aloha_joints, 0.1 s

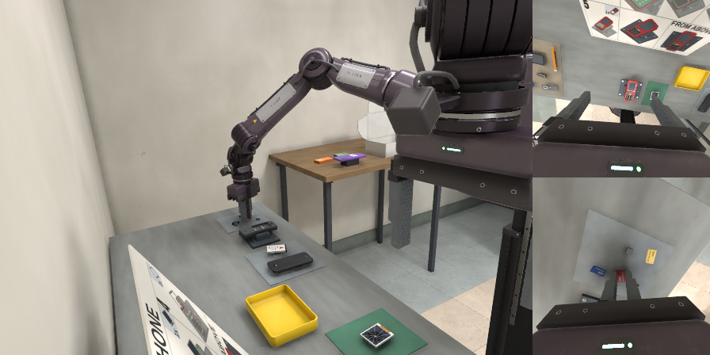R joints -35 117 -20 75 -36 34 -15, 352 -665 22, 0 0 -100, -93 -36 0, 15. L joints 133 19 -120 82 -84 41 145, 527 121 294, 0 0 -100, 0 -100 0, 110. Torso joints 730. Base. Camera 810 267 466, -48 -83 -29, -85 52 -7
[2.318, 0.327, -2.089, 1.429, -1.462, 0.722, 2.523, 1.00, -0.614, 2.036, -0.350, 1.306, -0.630, 0.597, -0.257, 0.13, 0.730, 0.000, 0.000, 0.000]

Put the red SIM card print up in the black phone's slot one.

[2.318, 0.330, -2.089, 1.431, -1.462, 0.722, 2.523, 1.00, -0.511, 2.073, -0.412, 1.342, -0.668, 0.620, -0.265, 0.12, 0.730, 0.000, 0.000, 0.001]
